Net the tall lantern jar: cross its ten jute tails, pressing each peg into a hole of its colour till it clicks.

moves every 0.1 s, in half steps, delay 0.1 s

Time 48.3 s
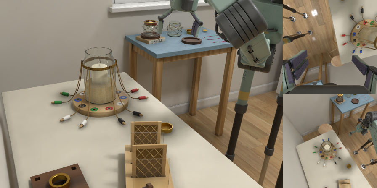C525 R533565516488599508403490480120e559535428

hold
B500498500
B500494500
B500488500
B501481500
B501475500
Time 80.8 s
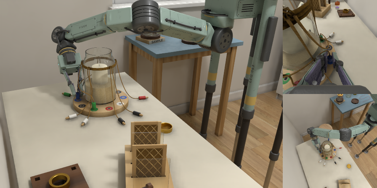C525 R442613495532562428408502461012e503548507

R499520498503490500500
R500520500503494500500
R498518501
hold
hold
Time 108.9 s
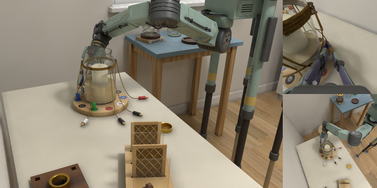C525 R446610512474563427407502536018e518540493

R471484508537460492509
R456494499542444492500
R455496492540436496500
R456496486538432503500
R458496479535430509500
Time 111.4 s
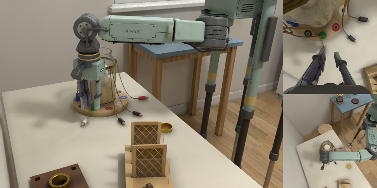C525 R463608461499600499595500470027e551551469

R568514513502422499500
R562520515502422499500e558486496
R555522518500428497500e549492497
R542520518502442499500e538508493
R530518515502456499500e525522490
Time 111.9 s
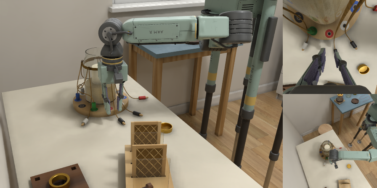C525 R480613465500600499592500539027e570547466

R520512510502470499500e517520492
R509506505500484500500
hold
hold
hold
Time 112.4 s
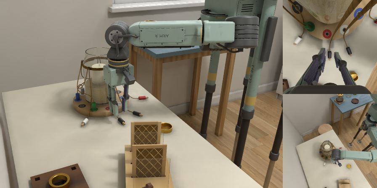C525 R483614466500600499585500552027e573550465

hold
R499512498
R499526498503500500500
R499532498
R500526500
R500520500
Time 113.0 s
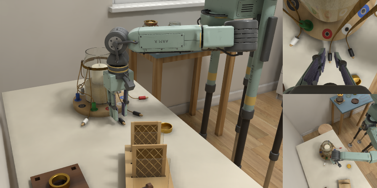C525 R482620466500600500585500552027e573553465

R500514500500500500486
R500508500
hold
hold
R500498500
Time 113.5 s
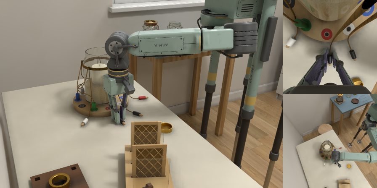C525 R482622466500600500585500552014e572554464

R502494496
R507490492496500498500
R524488476479500486500
R542488462462500477500e489464511
R537490466466500479500e489482506
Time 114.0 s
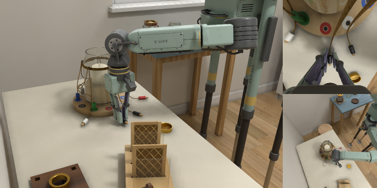C525 R487619461509599486585500552014e572549466

R522496480479500486500e493500501
R513500487485500491500e493500501
R511500491489500493500
R511500491491500495500
R509500493492500496500
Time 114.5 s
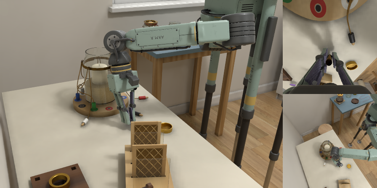C525 R491619458517595474585499552014e570548466

R506502495495500497500
hold
hold
hold
hold
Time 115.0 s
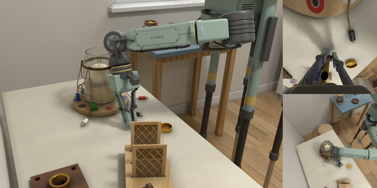C525 R492619457518594471585500552013e570547466

hold
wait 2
R483490501511498507493
R460478504522496516500
R435466508536494523500
R416460513546492530500
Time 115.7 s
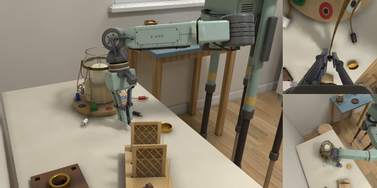C525 R487616458512597481584500554013e570549466

R398456516556490540500
R392460521561488546500
R393466533565486551500
R402478541561484549500
R417488550555484548500
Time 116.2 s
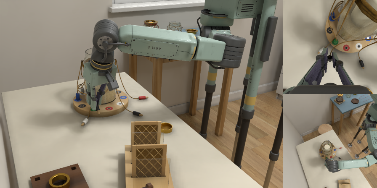C525 R461606464475592532578500562012e564563463

R436500555546486543500
R462512555535488531500
R483520554524492522500
R498520540513494513500
R505518526506496508500
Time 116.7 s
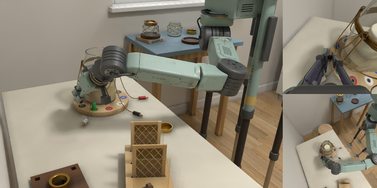C525 R449608477448566554571500570012e567584462

R504510512
hold
hold
hold
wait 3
R499504508498500501500
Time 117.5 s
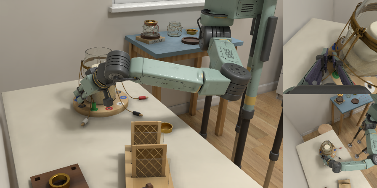C525 R450610479446564554571500571012e571588462

R498508517497500502500
R495512517
R493512511
R495510504
R502510499500502500500
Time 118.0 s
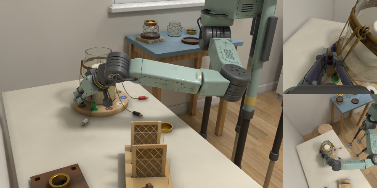C525 R449612482445564553571502571013e571589462

R503514498500512500500
R500516497500522500500
R500516500500528497500
R500512500499526498500
R500512500499506498500
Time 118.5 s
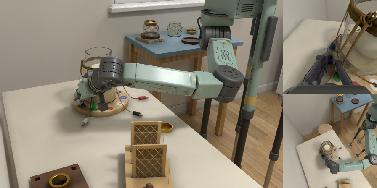C525 R449613481453564561581502559012e566590463

R501512502499486498500e522510498
R501514502499474498500e539514498
R501514502500476497500
R500514500500494497500
R500514500499516496500
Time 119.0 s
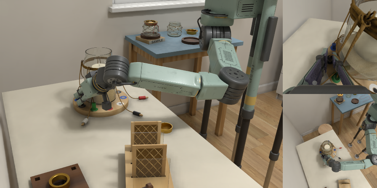C525 R449613482445563555573503569012e570591463

R500516500499528496500
R500514500499526498500
R500512500499506498500
R501512502499484498500
R501512502499472498500
